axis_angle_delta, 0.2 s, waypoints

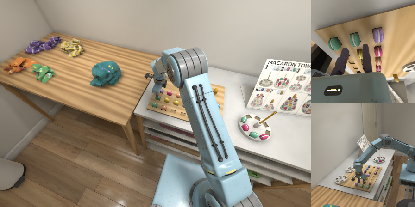R 535 376 68, 1 -1 -100, 100 0 1, 36. Base. Camera 8 209 712, 54 20 -82, 34 -94 0

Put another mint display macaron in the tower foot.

position: -0.6 0.1 -1.6; rotation: -0.64 0.61 0.46 0.1
base: 0.0 0.0 0.0
